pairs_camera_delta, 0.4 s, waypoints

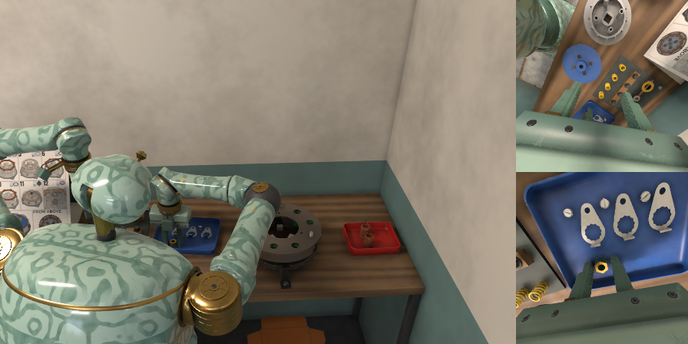R -251 206 1452, -2 84 55, 100 5 -4, 30. L -448 87 1285, -1 83 55, -41 -51 76, 66. Base. Camera 991, 2 -84 -55

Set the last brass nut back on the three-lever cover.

R: position x=+0 y=-1 z=+0 rotation rx=+0.1 ry=+0.0 rz=+0.0 grip=-30 | L: position x=+0 y=+0 z=+0 | base forward=+0 left=+0 turn_left=+0.0
